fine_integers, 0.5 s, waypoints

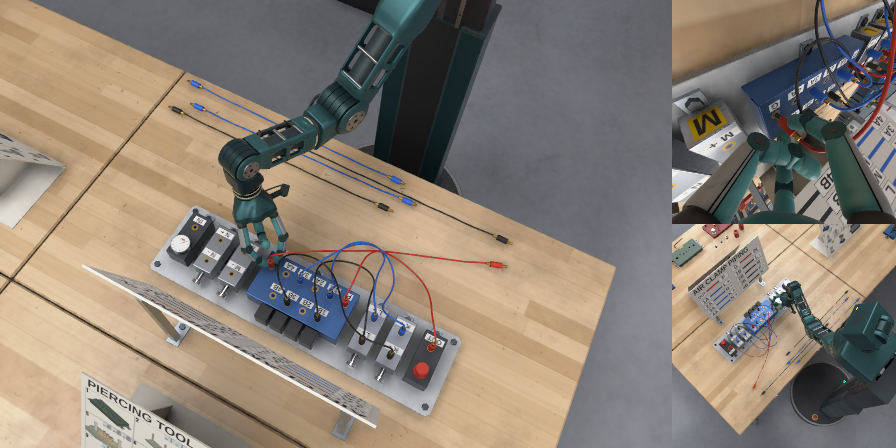R 597 -84 80, 48 55 -68, 45 51 73, 21, tips 0 30 106, 12 7 152, -12 7 153. Base. Camera 975 245 1233, -40 -19 -90, -46 89 2
59701,-8429,8014,9399,24823,10812,2138,0,2954,10647,1173,677,15239,-1202,694,15256,0,0,0

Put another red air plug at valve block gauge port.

59677,-8391,7817,9407,24823,10803,646,0,2945,10652,-240,-173,14362,246,-176,14360,0,0,3
